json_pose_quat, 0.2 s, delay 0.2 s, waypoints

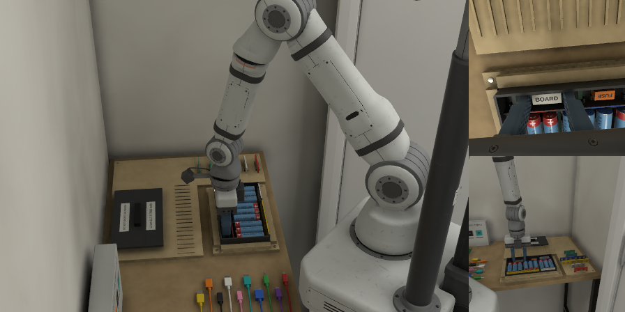R 437 91 24, 0 0 -100, 69 -73 0, 40. Base. Camera -361 1096 1102, 50 -65 -56, -79 -61 0
{"arm": {"position": [0.437, 0.091, 0.024], "rotation": [0.000, -0.929, -0.369, 0.001], "gripper": 0.040}, "base": [0.000, 0.000, 0.000]}

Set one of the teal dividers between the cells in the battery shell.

{"arm": {"position": [0.436, 0.091, 0.039], "rotation": [0.000, -0.931, -0.365, 0.001]}}
